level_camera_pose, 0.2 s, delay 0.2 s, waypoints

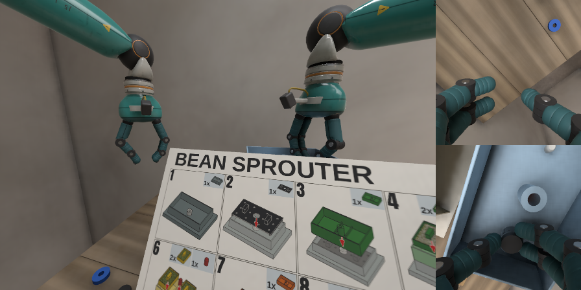R 197 89 299, -1 100 2, -28 -2 96, 14, tips 0 -15 146, 12 14 146, -12 18 146. L -181 101 353, 0 100 0, -86 0 -51, 26, tips 0 22 145, 12 -21 146, -12 -21 146. Base. Camera 313, 0 20 98, 100 0 0
R549522325499600502472498596014t500500500i500500500m500500500 L455525338500600500414500449026t500500500i500500500m500500500 B500500500

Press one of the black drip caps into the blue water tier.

R549524325499600502473498596000t500510496i500493498m500490497 L455525338500600500414500448026
